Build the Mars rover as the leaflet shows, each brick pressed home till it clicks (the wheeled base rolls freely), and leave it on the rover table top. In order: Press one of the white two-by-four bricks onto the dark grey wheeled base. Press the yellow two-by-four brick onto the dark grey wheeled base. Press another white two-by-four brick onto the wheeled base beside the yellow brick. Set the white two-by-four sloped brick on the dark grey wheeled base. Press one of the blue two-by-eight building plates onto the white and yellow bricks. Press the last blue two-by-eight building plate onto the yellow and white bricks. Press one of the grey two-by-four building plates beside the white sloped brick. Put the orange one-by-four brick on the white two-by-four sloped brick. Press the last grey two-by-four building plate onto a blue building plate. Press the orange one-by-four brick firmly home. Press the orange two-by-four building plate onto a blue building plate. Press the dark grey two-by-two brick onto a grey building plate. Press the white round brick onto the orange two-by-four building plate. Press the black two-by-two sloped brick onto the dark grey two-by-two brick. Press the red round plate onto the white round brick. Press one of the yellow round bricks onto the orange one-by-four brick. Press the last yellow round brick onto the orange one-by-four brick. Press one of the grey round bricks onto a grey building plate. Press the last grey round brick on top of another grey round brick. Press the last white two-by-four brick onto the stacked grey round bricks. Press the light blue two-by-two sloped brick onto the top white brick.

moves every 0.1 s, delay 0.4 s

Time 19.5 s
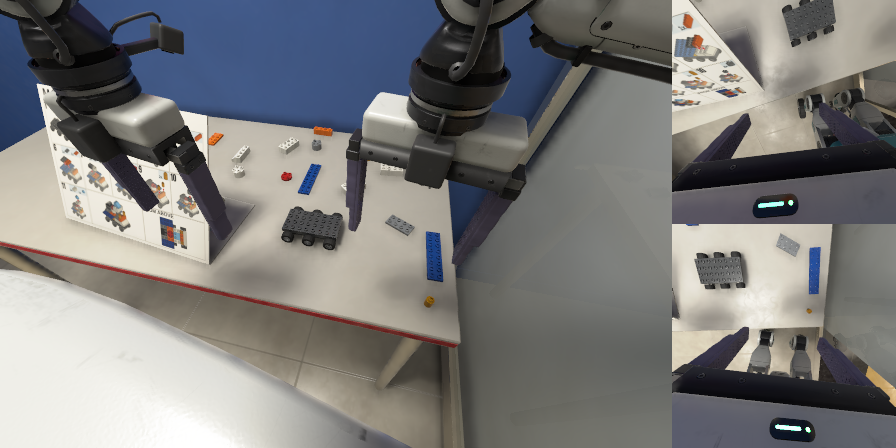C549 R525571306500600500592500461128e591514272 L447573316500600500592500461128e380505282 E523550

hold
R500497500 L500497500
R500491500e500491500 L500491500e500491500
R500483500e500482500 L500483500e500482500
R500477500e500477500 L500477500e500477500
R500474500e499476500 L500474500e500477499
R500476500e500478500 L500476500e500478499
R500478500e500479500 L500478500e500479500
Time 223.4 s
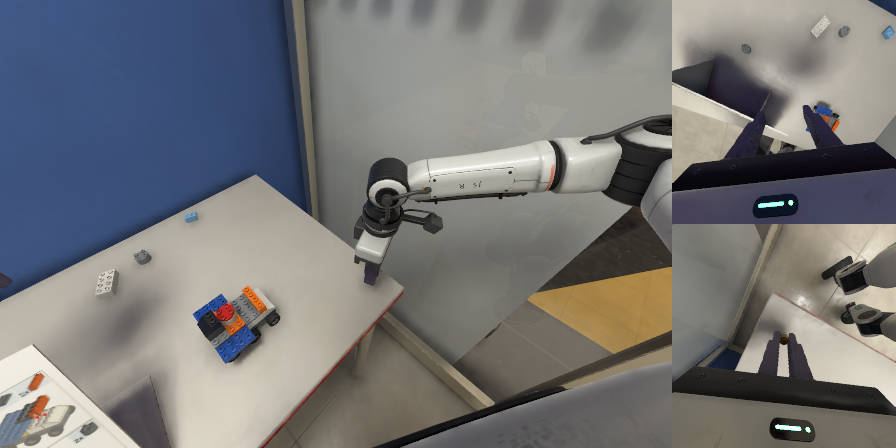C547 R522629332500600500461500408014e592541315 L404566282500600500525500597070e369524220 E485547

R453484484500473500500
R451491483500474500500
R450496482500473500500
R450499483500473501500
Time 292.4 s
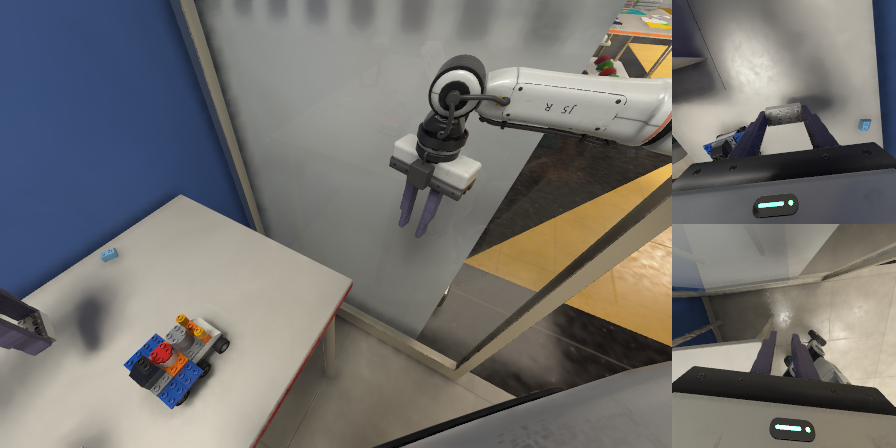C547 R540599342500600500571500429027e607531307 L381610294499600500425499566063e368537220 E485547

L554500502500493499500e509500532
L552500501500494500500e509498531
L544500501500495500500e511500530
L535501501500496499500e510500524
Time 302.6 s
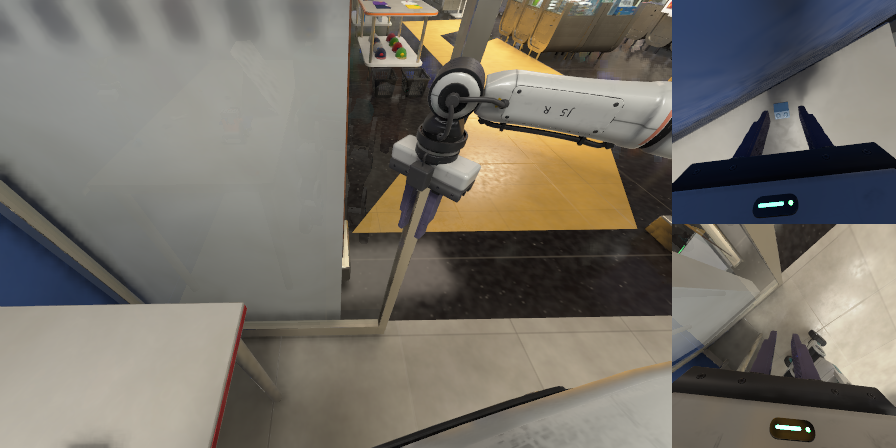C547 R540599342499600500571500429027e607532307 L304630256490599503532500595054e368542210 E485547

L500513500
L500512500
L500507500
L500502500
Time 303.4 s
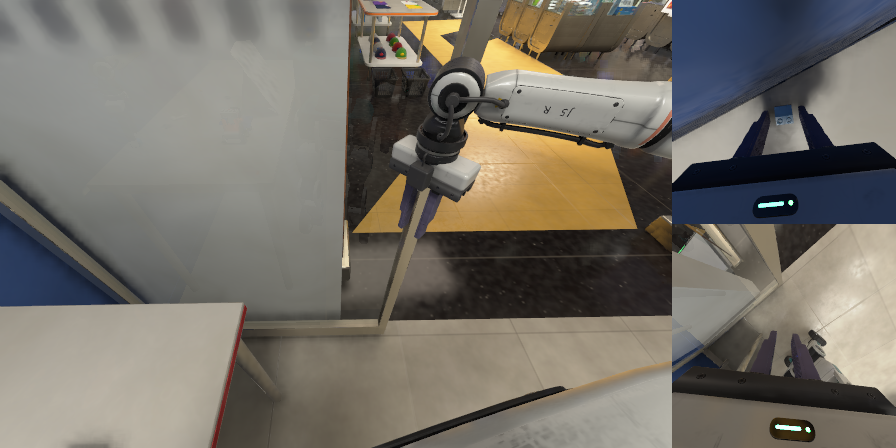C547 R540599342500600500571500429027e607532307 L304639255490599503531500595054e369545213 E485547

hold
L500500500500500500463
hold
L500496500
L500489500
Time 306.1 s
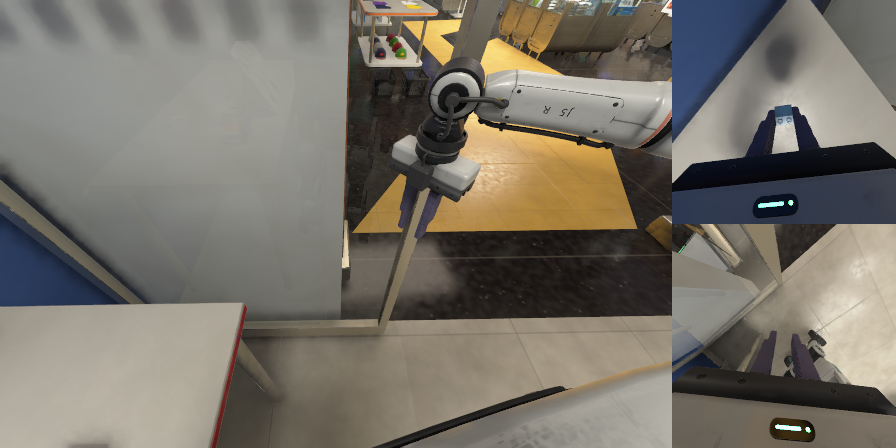C547 R540599342500600500571500429027e607532307 L337602264494600504560500580031e371536192 E485547

L552501514499510498500
L552500513499510498500
L552500513499511498500
Re500500499 L551500513499511498500e496500526
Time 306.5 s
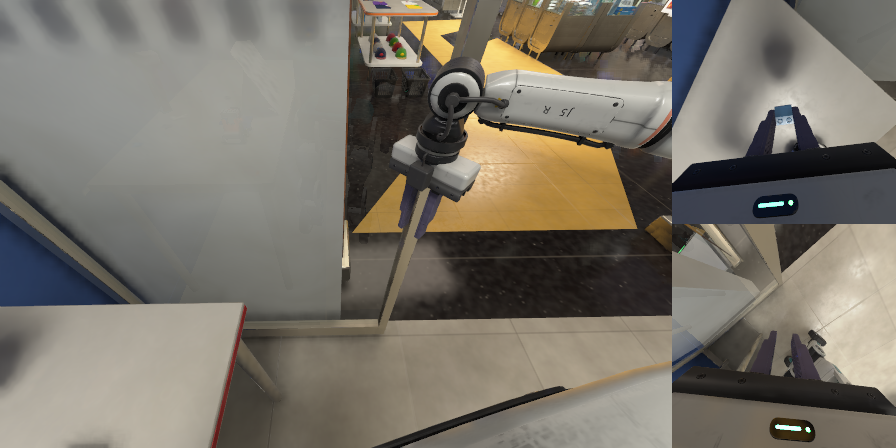C547 R540599342500600500571500429027e607532307 L360599270497600503571500570031e370535193 E485547

L549501513499510498500e496500529
L543500511499508499500e497500529
L536500509499507499500e498500527
L525500506499505499500e500500519
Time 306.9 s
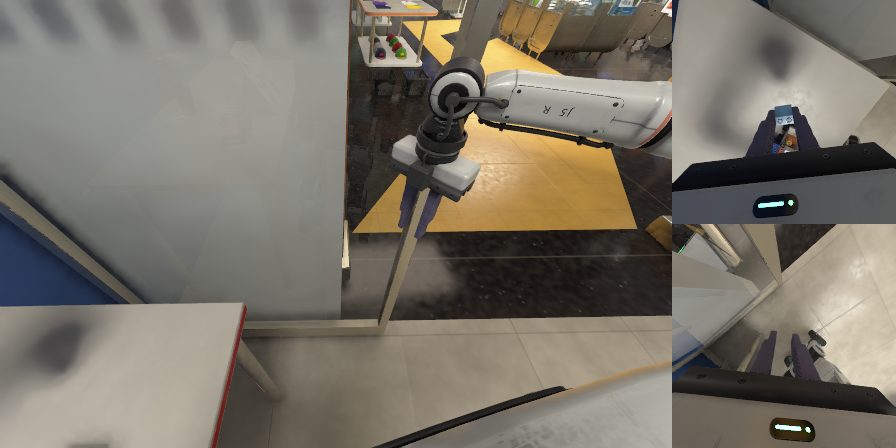C547 R540599342500600500571500429027e607532307 L382599276498600502582500558031e369537201 E485547

L511500503e499500508
hold
hold
hold
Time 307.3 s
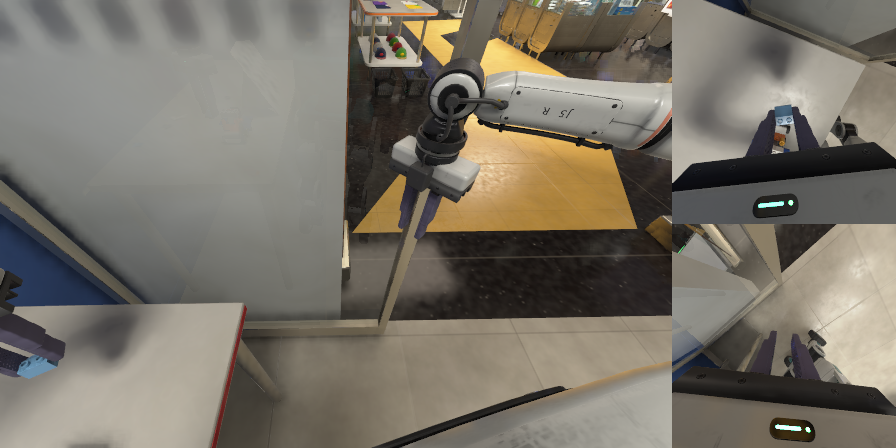C547 R540600342500600500571500429027e607532307 L401600281499600500588500547031e368537213 E485547

B500500504
B500500517
B500500533
R498500500 L499500499 B500500549
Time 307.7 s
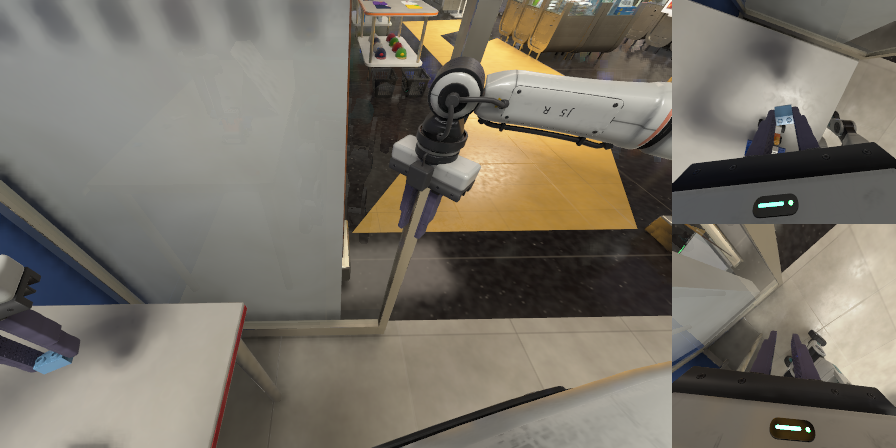C547 R540599342500600500571500429027e607532307 L404599282500600500589500545031e368536216 E485547

B500500560
L500500499 B500500565
L500500499 B500500565
B500500561
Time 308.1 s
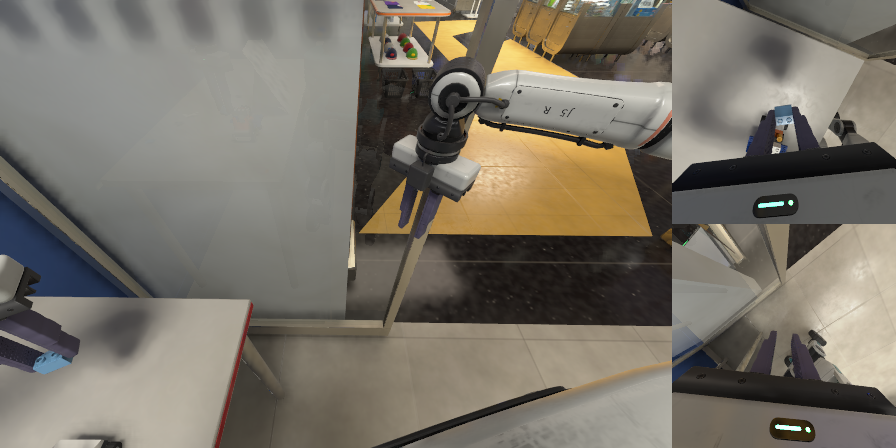C547 R540599342499600500571500429027e607532307 L404599281500600500589500545031e368536216 E485547

B500500552
B500500537
B500500520
R501500500 L501500501
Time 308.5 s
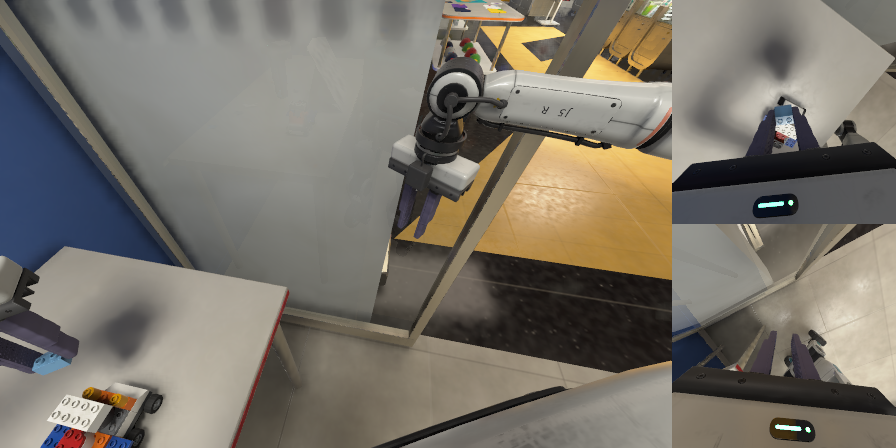C547 R540600342500600500571500429027e607532307 L404599281500600500589500545031e368536215 E485547

hold
R501500500
hold
hold
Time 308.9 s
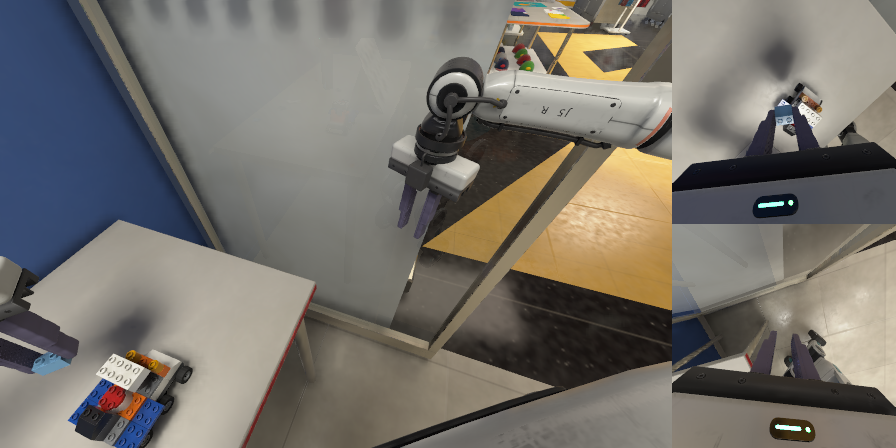C547 R540599342500600500571500429027e607532307 L404599281500600500589500545031e368536215 E485547

L509500499501511501500
L518500499503522501500
L522500498504526501500
L522502498504526500500
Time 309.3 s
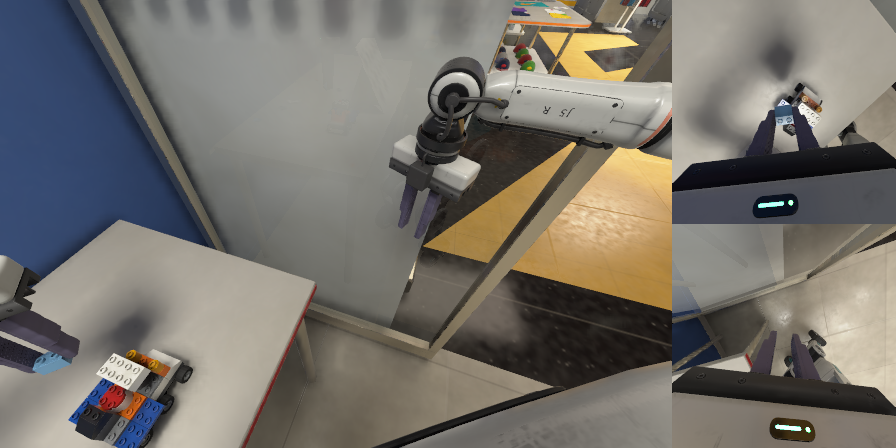C547 R540599342500600500571500429027e607532307 L404599281500600500589500545031e368536216 E485547

L521507499503526500500
L518512499503526500500
L514516500504526499500
L510517500504524499500
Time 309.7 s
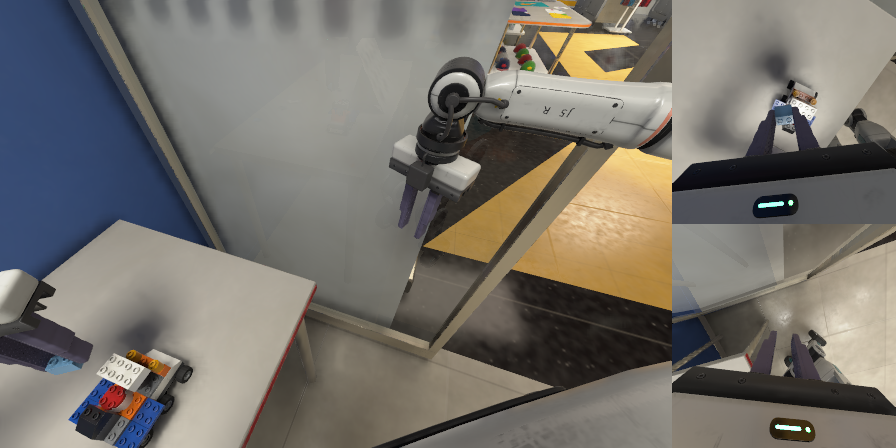C547 R540599342499600500571500429027e607532307 L410599281499600503598500520031e368537217 E485547

L506511499502515499500
hold
hold
hold
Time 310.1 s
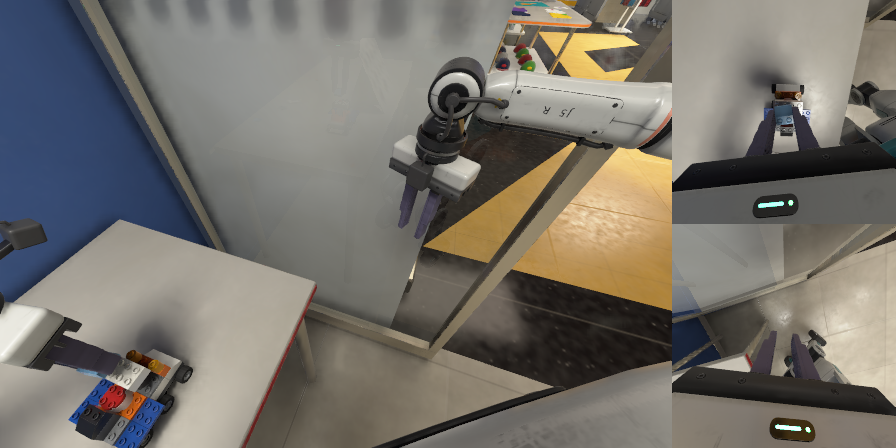C547 R540600342499600500571500429027e607532307 L418604280501600508598500481031e368538218 E485547

hold
L499503500
L499507500
L500507500
L500505500
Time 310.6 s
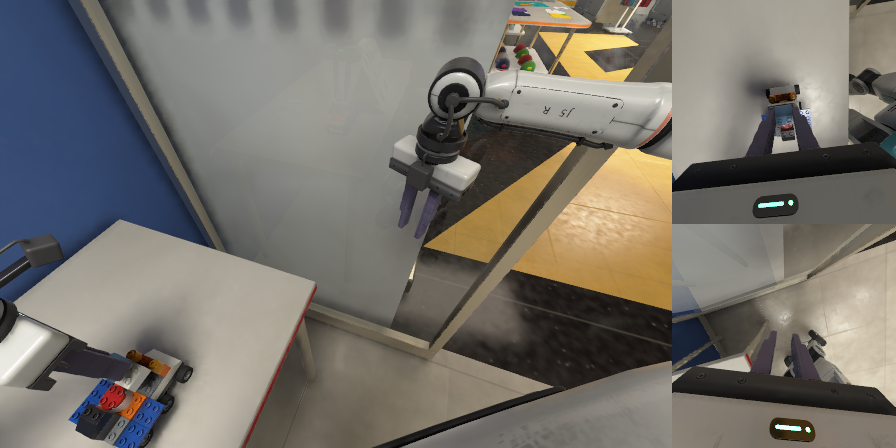C547 R540599342499600500571500429027e607532307 L420607280504599510595500468031e368539217 E485547

hold
hold
hold
hold
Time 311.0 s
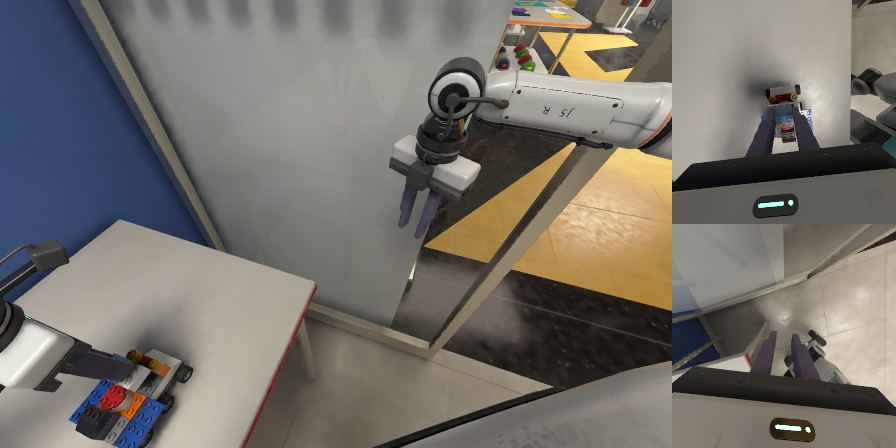C547 R540599342500600500571500429027e607532307 L419609280504599510595500468031e368540216 E485547

hold
L500505500
L500508500
L500510499
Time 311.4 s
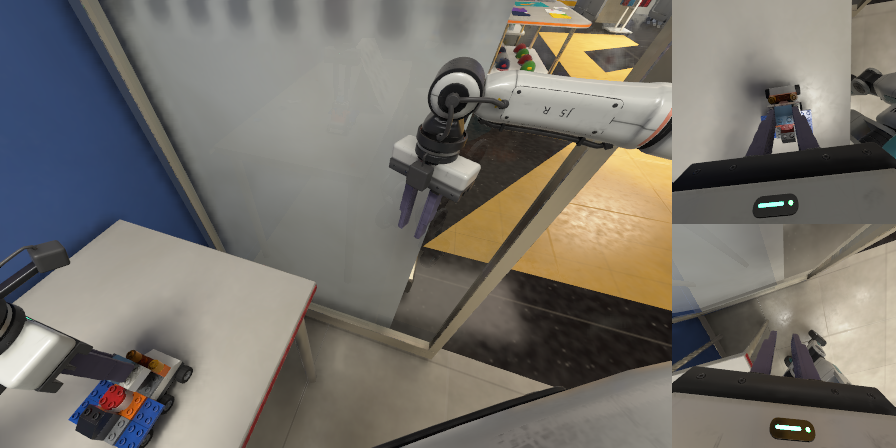C547 R540599342499600500571500429027e607532307 L419610280504599510595500468031e368540216 E485547

L500510500
hold
hold
L499506498
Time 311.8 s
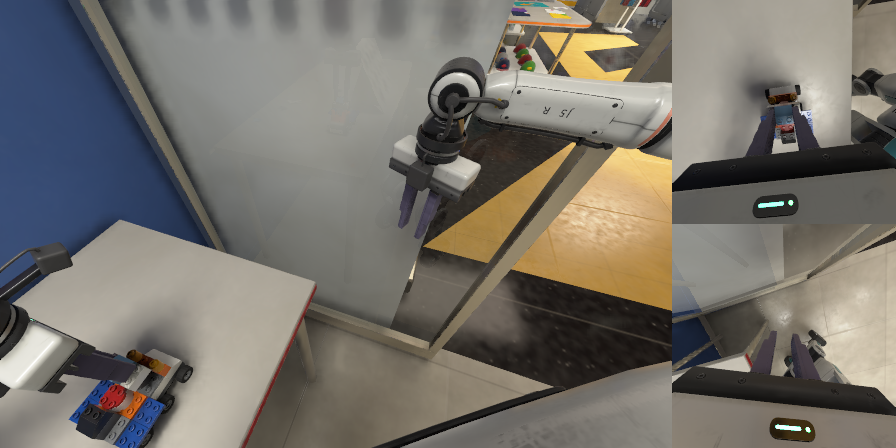C547 R540599342499600500571500429027e607532307 L419610281503599510595500468031e368540217 E485547

L499503498
L499502498
hold
hold
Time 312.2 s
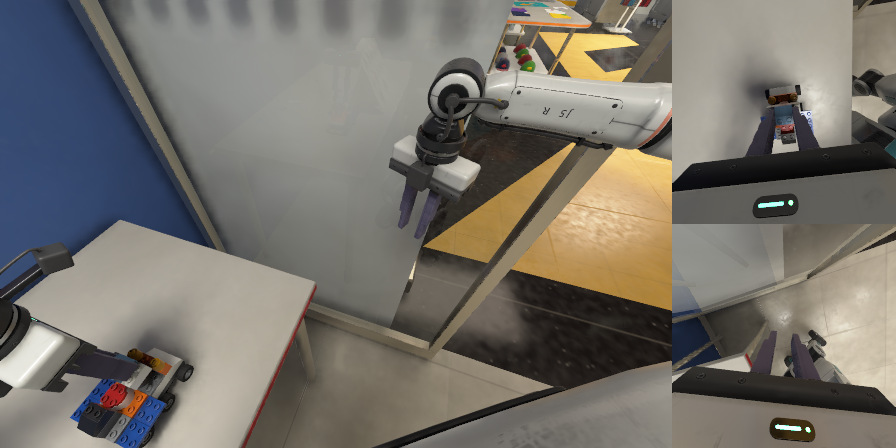C547 R540600342499600500571500429027e607532307 L419611281503599511595500468031e368540217 E485547

L500502500
hold
hold
L500502500500500500513
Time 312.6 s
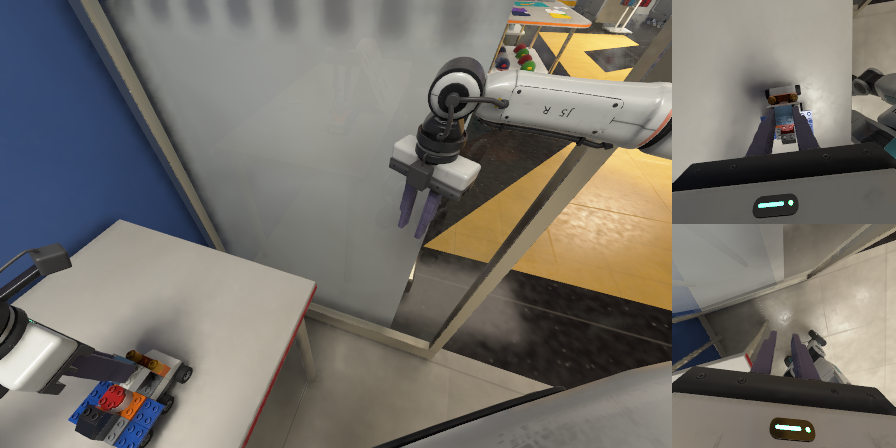C547 R540599342499600500571500429027e607532307 L419610280504599510595500468031e368540216 E485547

hold
hold
hold
hold
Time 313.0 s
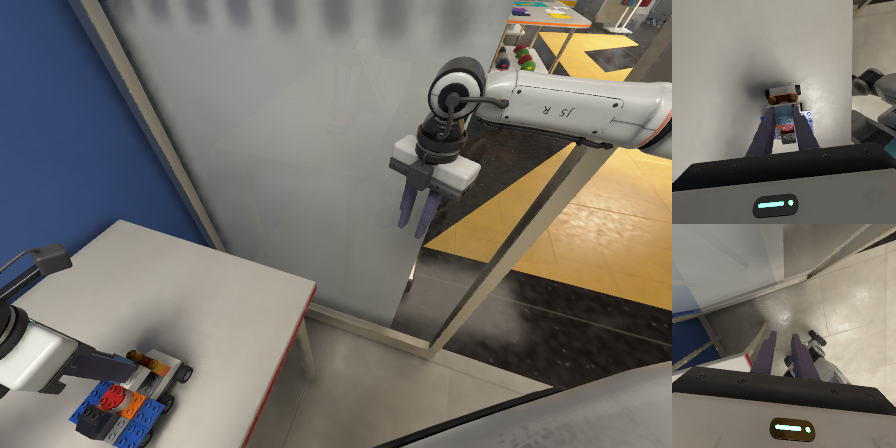C547 R540599342499600500571500429027e607532307 L419611280504599510595500468031e368540216 E485547

hold
L500500500
L500492500
L500484500499500500470
